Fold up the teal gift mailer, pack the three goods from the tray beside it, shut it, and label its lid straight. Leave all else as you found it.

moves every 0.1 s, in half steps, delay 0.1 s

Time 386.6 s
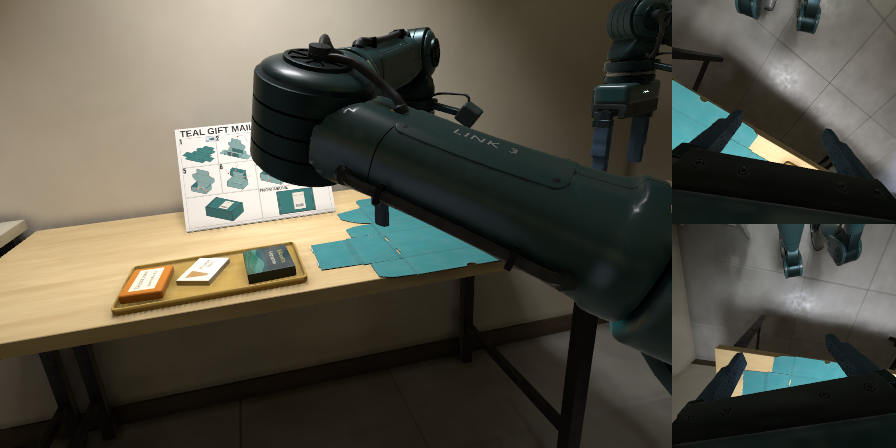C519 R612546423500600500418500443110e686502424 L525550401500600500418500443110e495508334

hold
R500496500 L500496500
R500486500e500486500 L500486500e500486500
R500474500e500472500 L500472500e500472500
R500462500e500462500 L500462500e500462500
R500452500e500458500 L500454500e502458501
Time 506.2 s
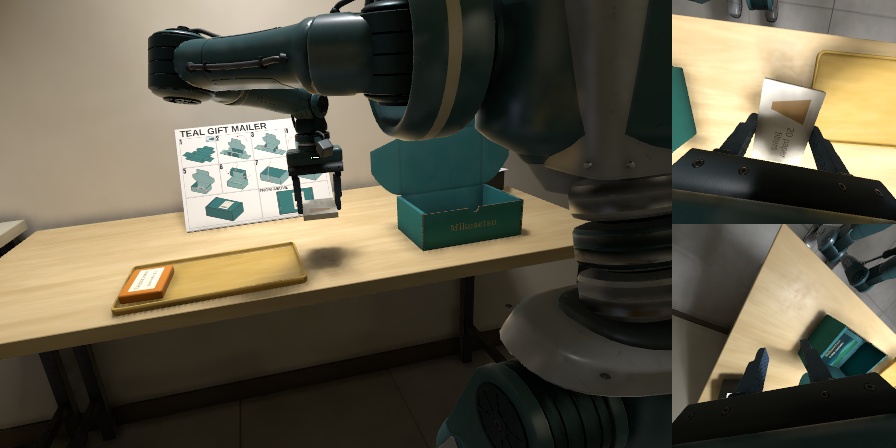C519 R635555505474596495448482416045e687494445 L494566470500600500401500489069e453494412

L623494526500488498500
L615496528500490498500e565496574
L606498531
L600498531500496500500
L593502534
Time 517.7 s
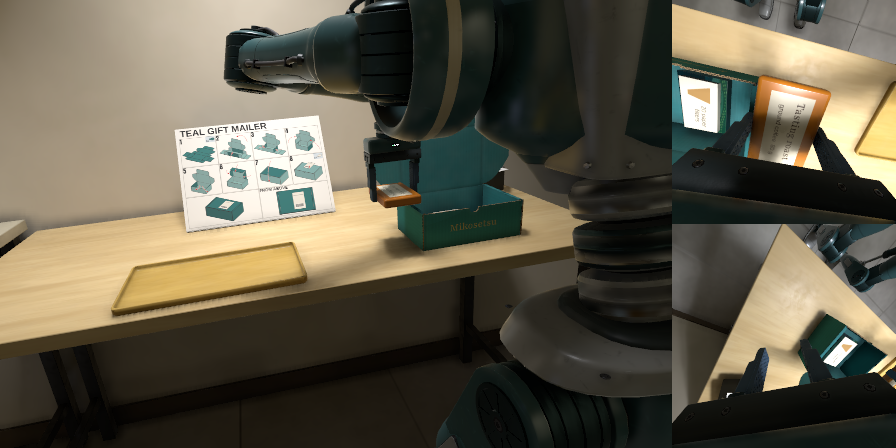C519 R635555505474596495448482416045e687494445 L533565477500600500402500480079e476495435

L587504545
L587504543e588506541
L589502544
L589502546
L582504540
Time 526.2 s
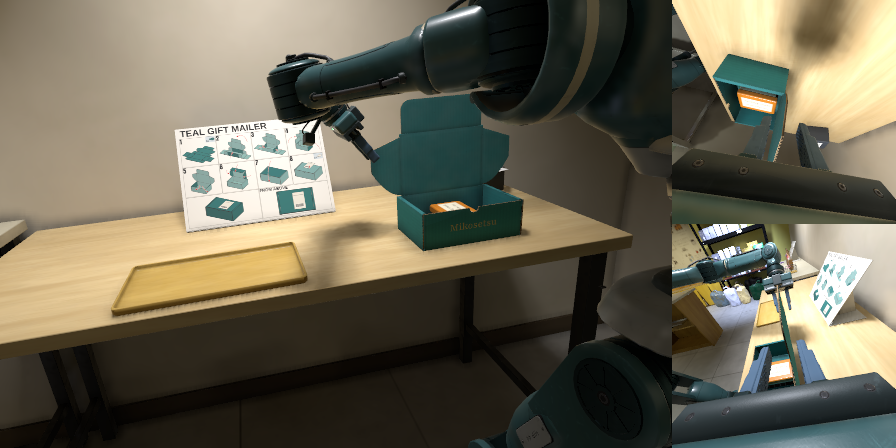C519 R591525518408534481480500598034e686512469 L522551503560579512480500598035e488506421

R476508495 L516518503
R486506497500500500474 L510514502500500500474
R494502499
R498500500
L500500500
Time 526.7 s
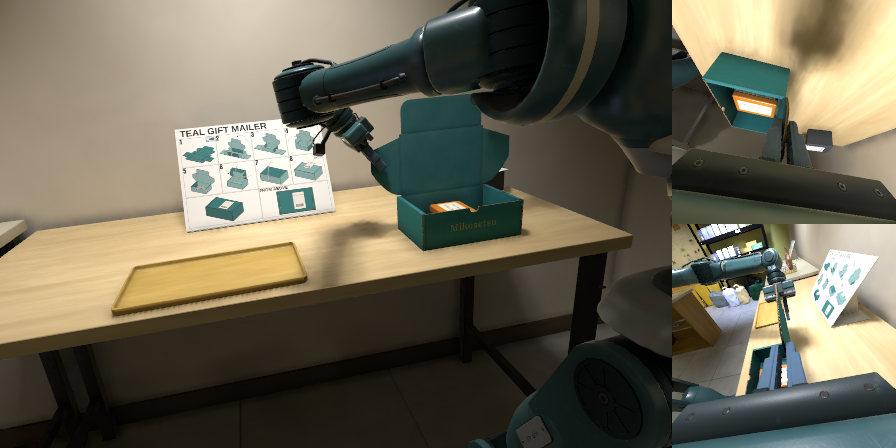C519 R587527517408534481479500598003e684513470 L525554504560579512480500598003e488508422

hold
hold
R500500498506500501500
R502500490529500506500
R504504480557502513500e549514479
R506508477568502515500
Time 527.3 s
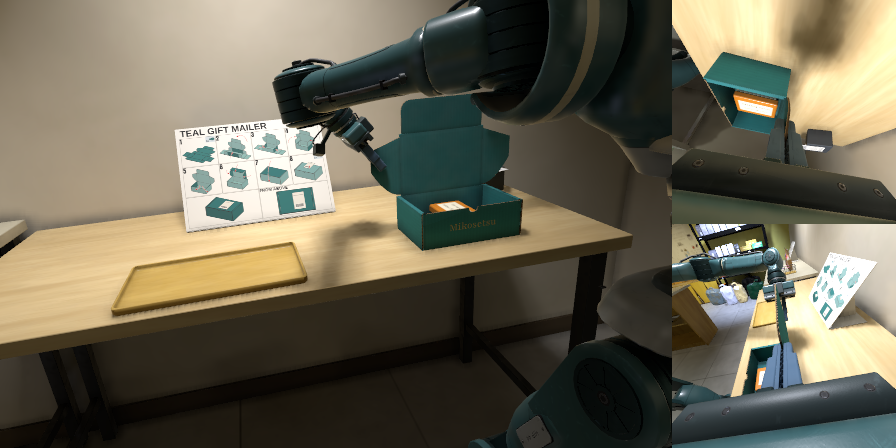C519 R587527515407534486480484597002e689515467 L525554504560579512480500598003e488508422

R506510479570500516500
R505514483572500516500
R505518485572502516500
R507520487572502516500
R506522489573502514500e513556462
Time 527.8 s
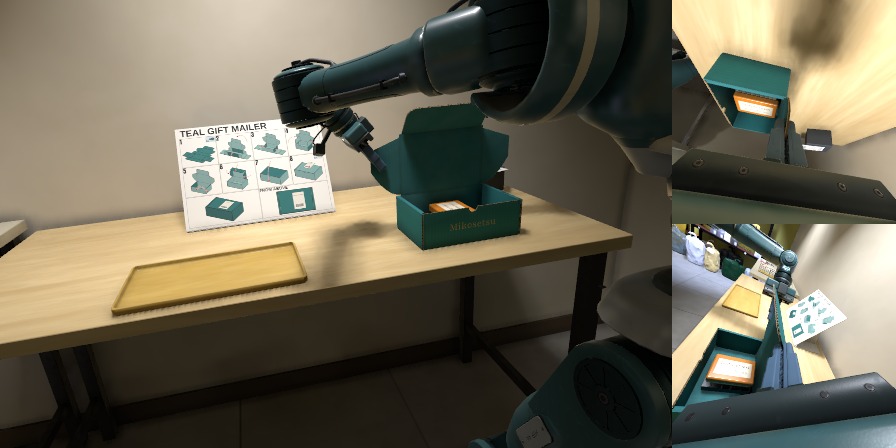C519 R588530509403522505487426566002e698527458 L525554504560579513479499598003e488508422

R505524493573502514500e503560462
R505524495573504514500
R504526499572504516500
R504526503572504516500
R503526507572506516500
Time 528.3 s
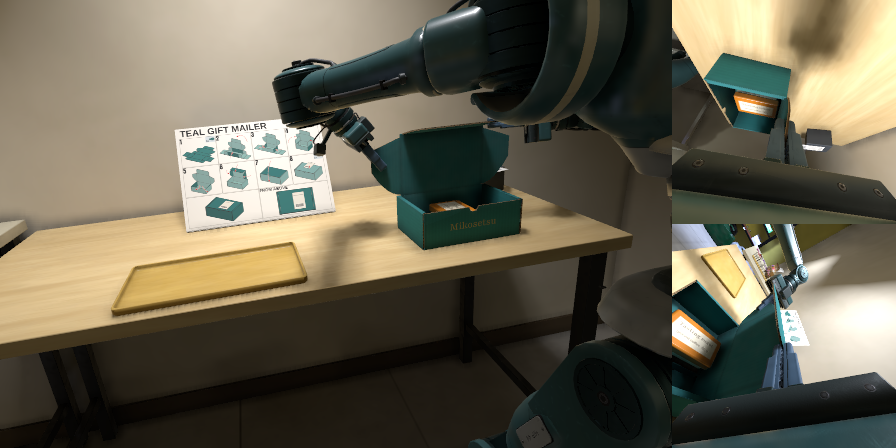C519 R588536507401501512500400505002e694546446 L525554504560579513479500598003e488508422

R500524508574506516500e446560461
R500522510574506516500
R500520512572506516500
R497518514564506514500
R498512512553504512500
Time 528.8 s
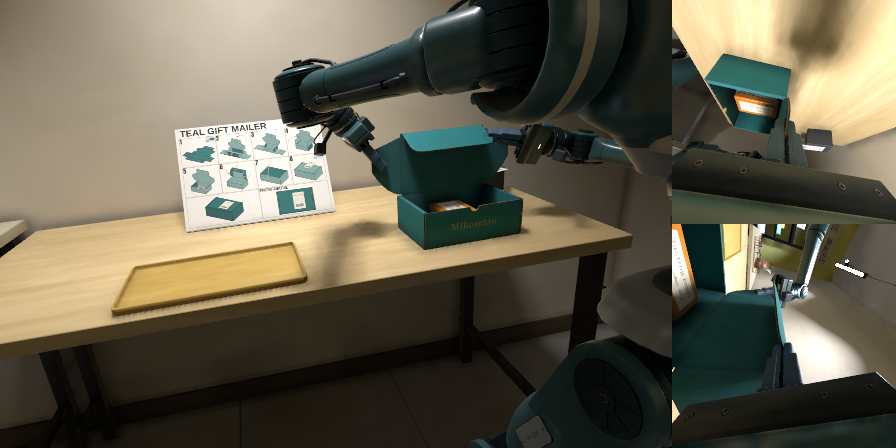C519 R588543509402480507512419443002e677558440 L526554504560579513480500598003e488507422

R502500502513502505500
R507490493474502495515
R525488488459502492500e560492487
R543496488463500491520
R552500492485494485500
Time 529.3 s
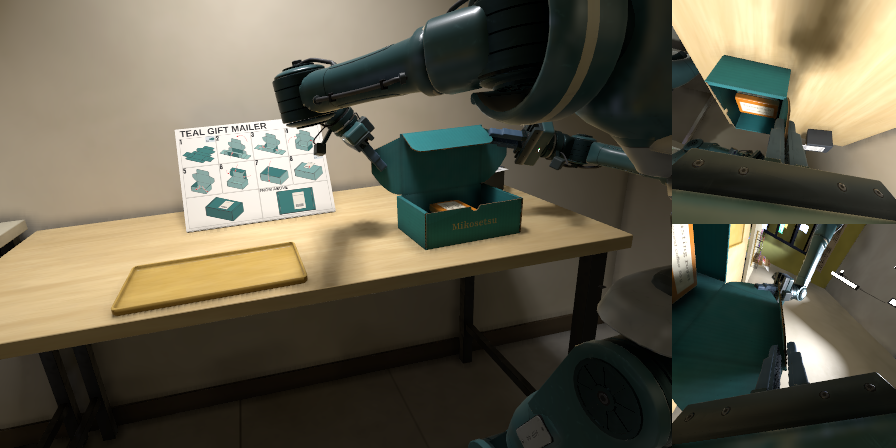C519 R591542508402482509511416447019e685557438 L525554504560579513480500598003e488508422

R554494494511488476506
R551490498535484468500
R547490501550480463504
R546490505557476460500
R548490507557476458503
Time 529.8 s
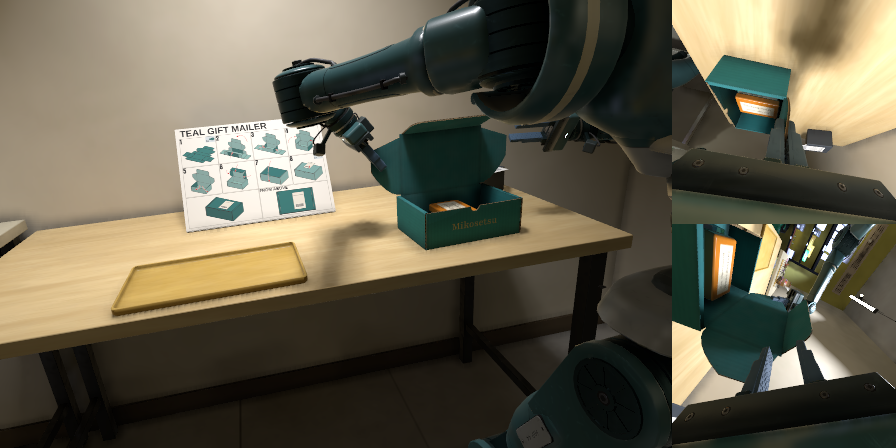C519 R606540508401509496496429429034e696544446 L525554504560579512480500598003e488507422

R547490509555478458500
R549488511555478458504
R546492513555476460500
R538494515552474461503e509448528
R512504525544472462500e484450542
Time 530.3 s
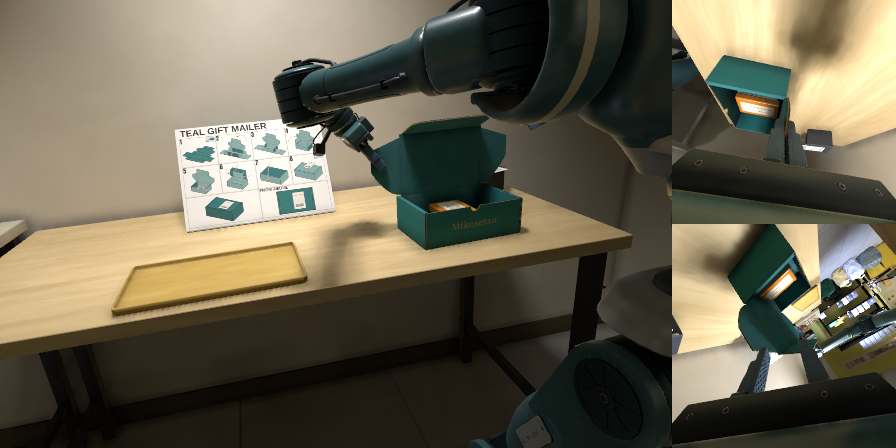C519 R619538511414551491496475403044e701530454 L525554504560579512480500598003e488508422

R483512535536470462500
R457522543525468464500
R449524545521470467500
R464516530512482478500
hold
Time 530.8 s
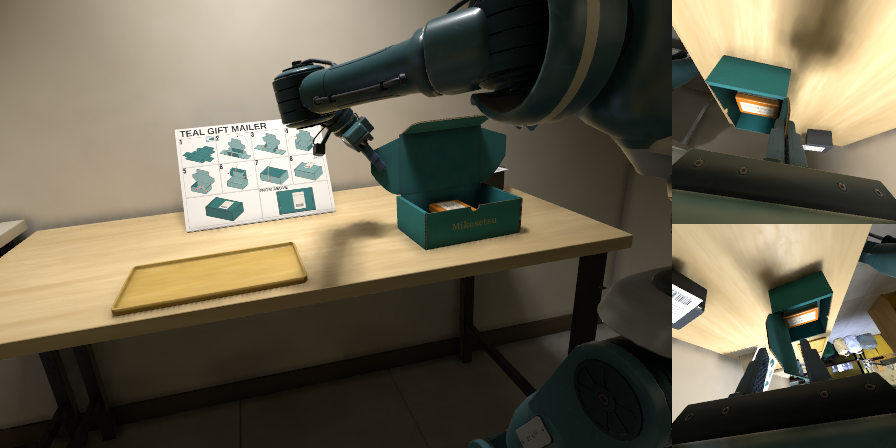C519 R612542521439578487520500402044e683519468 L525554504560579512480500598003e488508422

hold
hold
hold
hold
R481522504500496500500
